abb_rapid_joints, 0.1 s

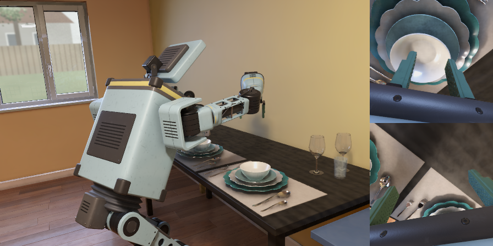R joints 126 20 -76 54 -95 105 4, 657 -195 245, 2 1 -100, 49 -87 0, 110. L joints 132 32 -103 86 -76 78 142, 575 160 148, 1 -12 -99, 100 1 1, 46. Torso joints 359. Base. Camera -769 -1010 566, 72 67 -21, 67 -74 -7
T_ROB_R: MoveAbsJ [126.3,20.0,-76.5,53.7,-94.9,104.8,4.1], vmax, fine, tool0;
T_ROB_R: g_MoveTo 110.0;
T_ROB_L: MoveAbsJ [131.9,32.3,-103.4,86.0,-75.8,78.2,141.8], vmax, fine, tool0;
T_ROB_L: g_MoveTo 46.1;
Set_torso [359.4];
Set_base [0.0,0.0,0.0];

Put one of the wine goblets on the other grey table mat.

T_ROB_R: MoveAbsJ [126.2,20.2,-76.4,53.6,-94.8,104.8,4.0], vmax, fine, tool0;
T_ROB_L: MoveAbsJ [131.9,32.0,-103.4,85.9,-75.8,78.3,141.9], vmax, fine, tool0;
Set_base [23.6,-23.6,-4.9];
